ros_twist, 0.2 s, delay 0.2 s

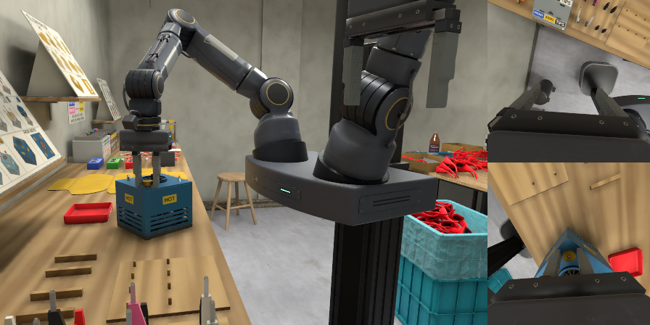R 457 -112 141, 0 0 -100, 87 -49 0, 31. L 299 439 343, 0 0 -100, 0 -100 0, 110. Base. Camera 654 744 337, -46 -87 -17, -88 47 2

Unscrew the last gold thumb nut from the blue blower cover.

right_twist: {linear: {x: -0.001, y: -0.001, z: 0.002}, angular: {x: -0.01, y: 0.00, z: -1.97}}
right_gripper: {position: 0.032}
left_twist: {linear: {x: 0.000, y: 0.000, z: 0.000}, angular: {x: 0.00, y: 0.00, z: 0.00}}
left_gripper: {position: 0.110}
cmd_vel: {linear: {x: 0.000, y: 0.000}, angular: {z: 0.00}}
